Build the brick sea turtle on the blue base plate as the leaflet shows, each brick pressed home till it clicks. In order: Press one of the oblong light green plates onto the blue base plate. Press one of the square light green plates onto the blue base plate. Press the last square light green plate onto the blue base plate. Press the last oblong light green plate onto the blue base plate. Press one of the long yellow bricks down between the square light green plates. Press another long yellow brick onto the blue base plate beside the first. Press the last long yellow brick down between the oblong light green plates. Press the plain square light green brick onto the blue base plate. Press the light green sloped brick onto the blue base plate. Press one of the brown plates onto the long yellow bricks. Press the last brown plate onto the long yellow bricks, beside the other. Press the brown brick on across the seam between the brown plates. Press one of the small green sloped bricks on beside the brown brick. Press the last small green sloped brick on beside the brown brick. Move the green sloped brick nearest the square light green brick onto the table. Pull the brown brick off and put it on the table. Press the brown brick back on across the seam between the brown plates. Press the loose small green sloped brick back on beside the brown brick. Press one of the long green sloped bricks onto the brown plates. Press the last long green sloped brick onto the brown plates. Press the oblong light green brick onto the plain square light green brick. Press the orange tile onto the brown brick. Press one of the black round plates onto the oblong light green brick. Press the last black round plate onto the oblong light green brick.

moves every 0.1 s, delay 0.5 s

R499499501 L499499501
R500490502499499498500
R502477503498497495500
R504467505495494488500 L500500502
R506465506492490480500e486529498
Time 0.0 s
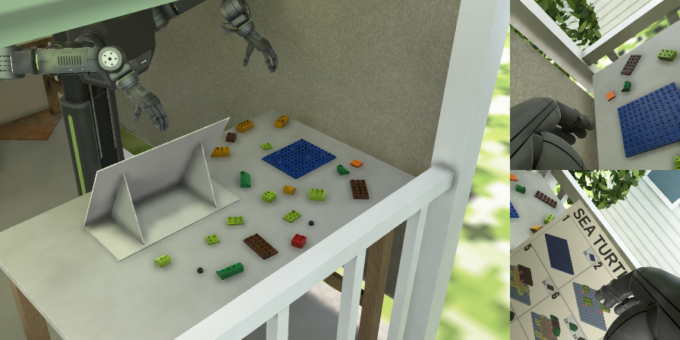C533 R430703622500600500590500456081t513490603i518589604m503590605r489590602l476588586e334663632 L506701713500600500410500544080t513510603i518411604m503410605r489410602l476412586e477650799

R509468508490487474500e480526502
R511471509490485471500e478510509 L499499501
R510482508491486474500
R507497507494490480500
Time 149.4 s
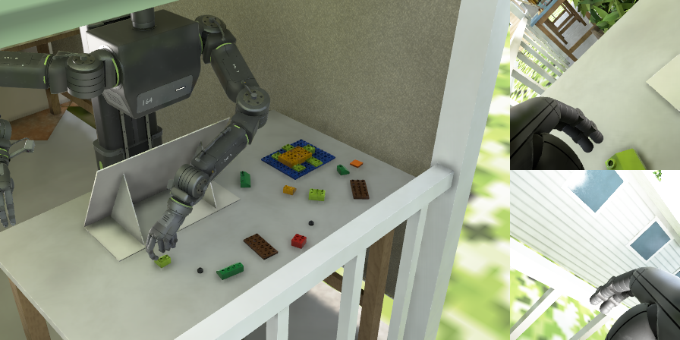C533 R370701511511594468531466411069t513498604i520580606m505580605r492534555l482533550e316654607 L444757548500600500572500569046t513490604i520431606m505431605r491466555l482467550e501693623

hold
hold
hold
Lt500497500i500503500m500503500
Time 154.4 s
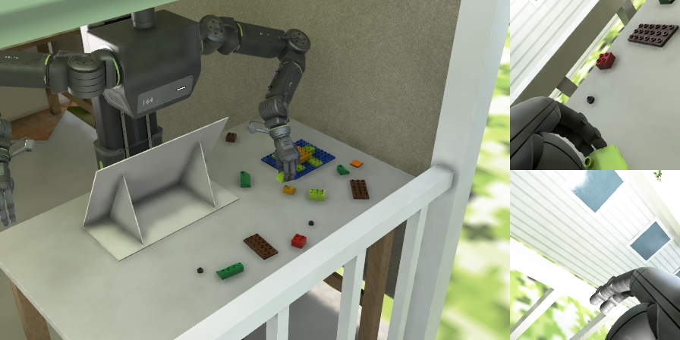C533 R370700511511594468531466411069t513498604i520580606m505580605r492534555l482533550e316654607 L525752627500600499455500589025t513481604i519443605m505443605r492464548l482465542e534686719

hold
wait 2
B500500501
B498500510
B494501527
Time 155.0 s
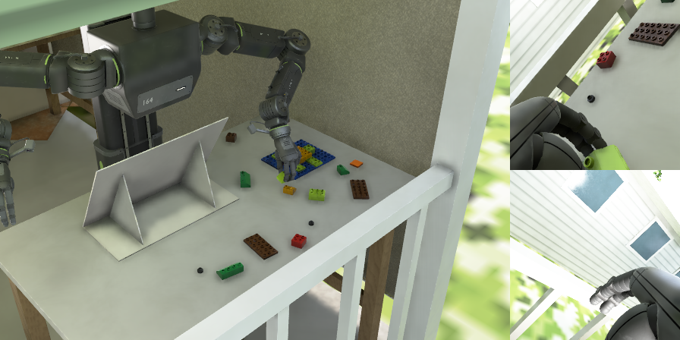C533 R370701511511594468531466411069t513498604i520580606m505580605r492534555l482533550e316654607 L525752627500600500455500589025t513481604i519443605m505443605r492464548l482465542e534687719

B490502544
B488503556
B487502561
L500500501 B487502559
B489502549
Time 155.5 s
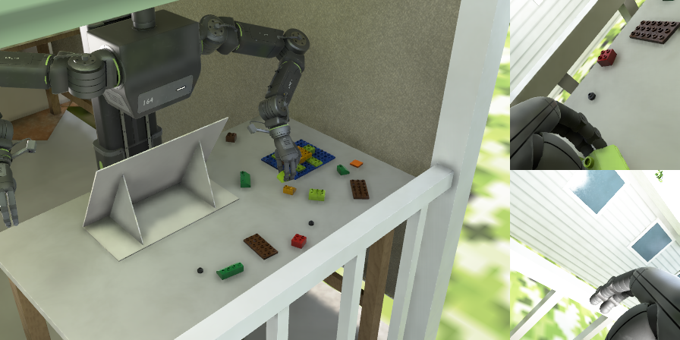C533 R375701510512594468534466412069t513498604i520580606m505580605r492534555l482533550e318654604 L526752632500600500452500588025t513481604i519443605m505443605r492464548l482465542e531687723

B493502533
B497501515
hold
hold
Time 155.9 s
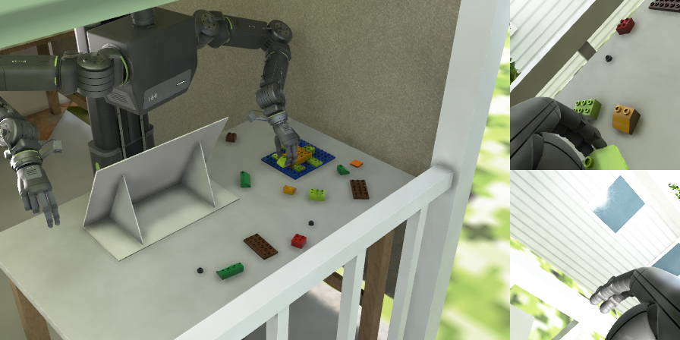C533 R398700510517594471549466420069t513498604i520580606m505580605r492534555l482533550e326654592 L526752655500600500437500578025t513481604i519443605m505443605r492464548l482465542e516687746

hold
hold
hold
hold
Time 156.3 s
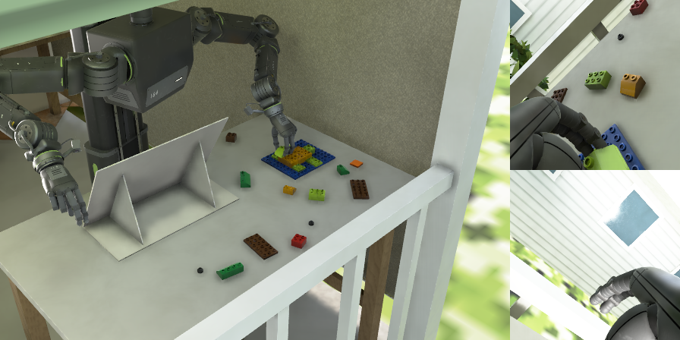C533 R406700510519594472554466423069t513498604i520580606m505580605r492534555l482533550e329654588 L525752664500600500433500574025t513481604i519443605m505443605r492464548l482465542e509687754

hold
L500497501
L500496502
L500502502
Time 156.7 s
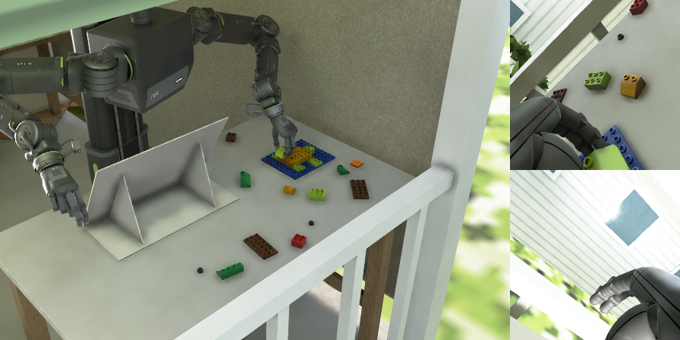C533 R406700510519594472554466423069t513498604i520580606m505580605r492534555l482533550e329654588 L525752663500600500433500574025t513481604i519443605m505443605r492464548l482465542e509687754

L500511501500501500500
L499513500
L500509500
hold
hold
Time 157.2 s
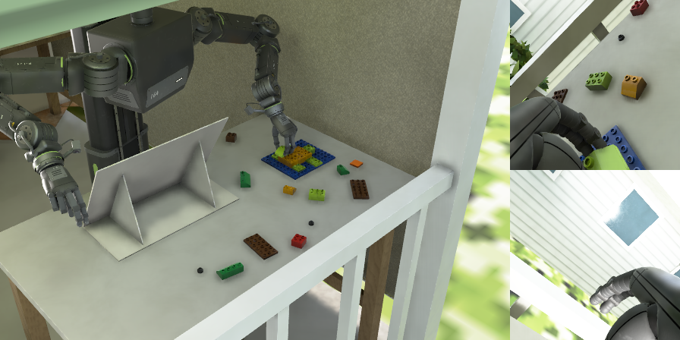C533 R406701510519594472554466423069t513498604i520580606m505580605r492534555l482533550e329654589 L525751664500600500433500574025t513481604i519443605m505443605r492464548l482465542e509686754

L499500501
hold
hold
L498502501
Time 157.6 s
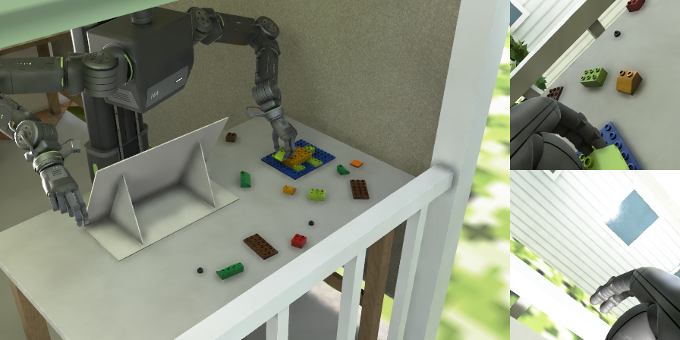C533 R406701510519594472554466423069t513498604i520580606m505580605r492534555l482533550e329654589 L525755663500600500434500575025t513481604i519443605m505443605r492464548l482465542e509688753

L497503501500499499500
L497505500
L498505500
L499507500
L500508501t502471490m500514494r500499499
L500509501
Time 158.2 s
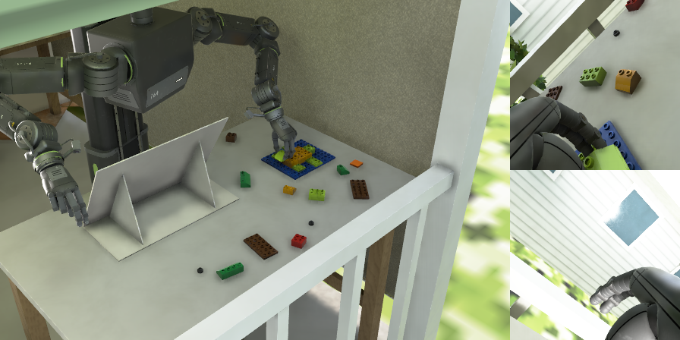C533 R406701510519594472554466423069t513498604i520580606m505580605r492534555l482533550e329654589 L525756664500600500433500575025t513481604i519443605m505443605r492464548l482465542e509688753

L500509501
L499508500
L500506501
L501504502
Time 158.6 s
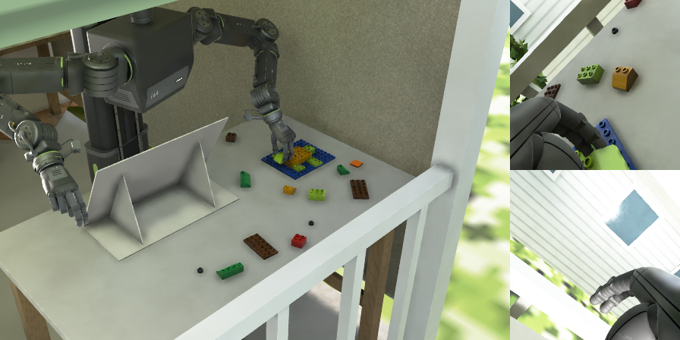C533 R406701510519594472554466423069t513498604i520580606m505580605r492534555l482533550e329654589 L524758663501600500433501574025t513481604i519443605m505443605r492464547l482465542e509690753

hold
L501501502
hold
L500501502
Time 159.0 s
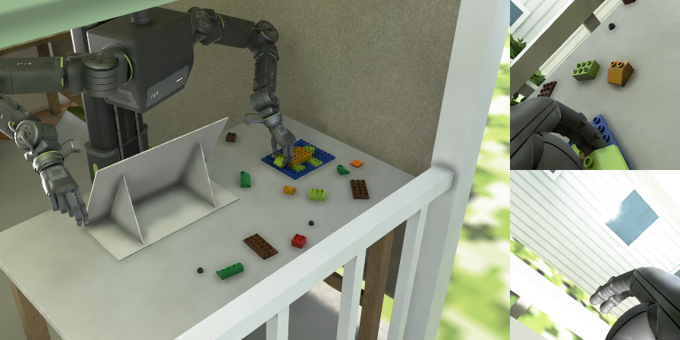C533 R406701510519594472554466423069t513498604i520580606m505580605r492534555l482533550e329654589 L524761663501600500433501574025t512481604i520443605m506443605r492463547l482465542e509691752

L499502502
L500502501
L501502500
hold
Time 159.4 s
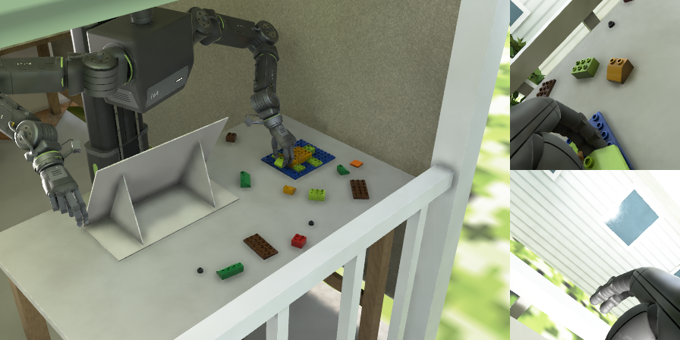C533 R406701510519594472554466423069t513498604i520580606m505580605r492534555l482533550e329654589 L525762664501600500433501574025t512481604i520443605m506443605r492463547l482465542e508691752

L500503500
L500505501
L500507501
L500508501
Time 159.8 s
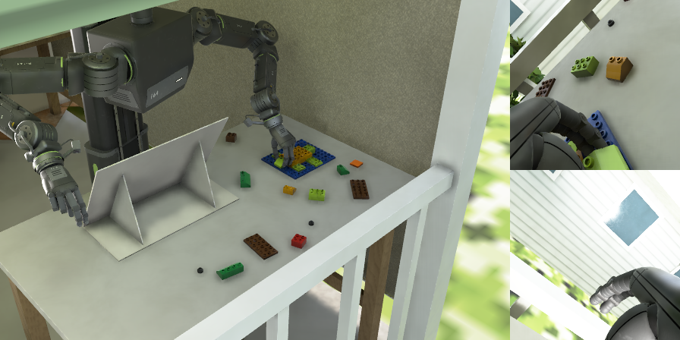C533 R406700510519594472554466423069t513498604i520580606m505580605r492534555l482533550e329654589 L525762664501600500433501574025t512481604i520443605m506443605r492463547l482465542e508691753

L500509501t504470489i499514496
L500508501
hold
hold
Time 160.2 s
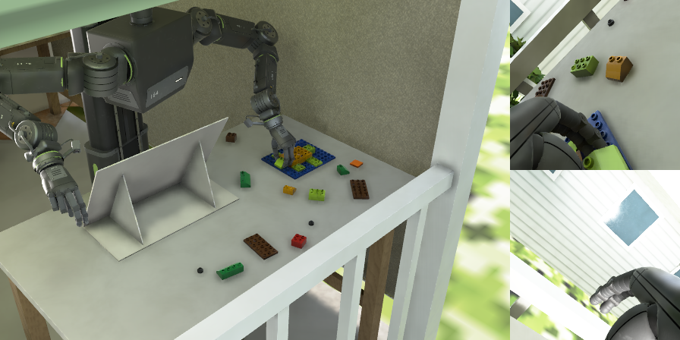C533 R406700510519594472554466423069t513498604i520580606m505580605r492534555l482533550e329654589 L525763664501600500433501574025t512481604i519443605m506443605r492463547l482465542e508692752

hold
L500503501t501484496i499508498m499507498
L499499501500500500500t500499500i500500501m500501500
L500498501t500501500i500499500m500499500
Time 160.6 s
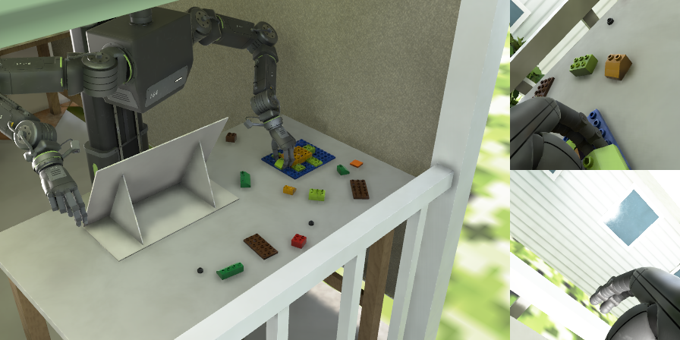C533 R406701510519594472554466423069t513498604i520580606m505580605r492534555l482533550e329654589 L525763664501600500433501574025t513481604i520443605m506443605r492463547l482465542e508692752

Lt500502500i500499500m500499500
Li500498499m500498499
L499498500t500502500i500498500m500498500
Lt500504500i500495500m500495500r500502502l500501503
L501495499t500503500m500496500r500501503
L509487496499498500500t500501500r500502506l501502505
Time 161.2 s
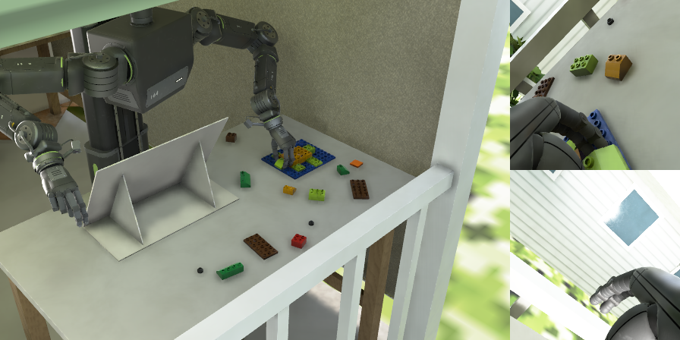C533 R406701510519594472554466423069t513498604i520580606m505580605r492534555l482533550e329654589 L525763664501600500433501574029t513483604i520441606m506441605r492463547l482465542e508692752

L519479491499496501500m499499500r500501503l500501502
L535481483497490504500t500499500r500502503l500500501
L548488475494484506500r500501503l500500501
L555496472492478507500r500500503e516511470
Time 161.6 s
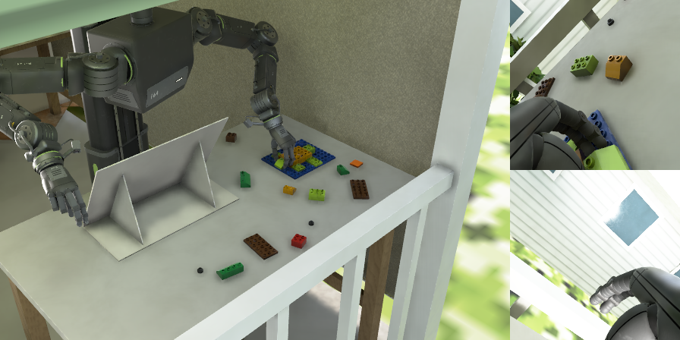C533 R406700510519594472554466423069t513498604i520580606m505580605r492534555l482533550e329654589 L525763664501600500433501574034t513485604i520439606m506439605r492464547l482465543e508692752

L553499473491477506500r500500502
L537500482493483504500l500500501
Lr500500501l500500501
Ll500500501
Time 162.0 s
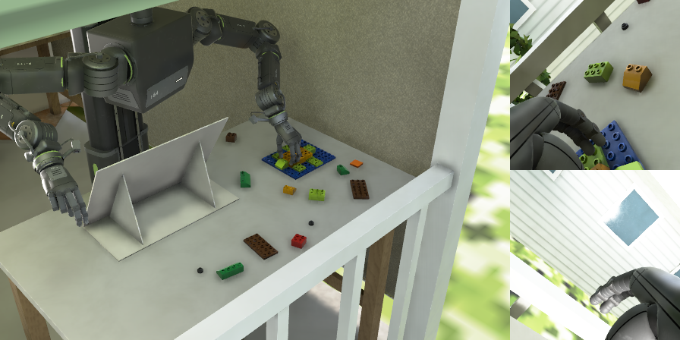C533 R406700510519594472554466423069t513498604i520580606m505580605r492534555l482533550e329654589 L533757660498600498427500569038t513486604i520436606m505436605r492466552l482466547e512692748

L500499500500499499500l501500502
hold
L500500500l500500501
hold
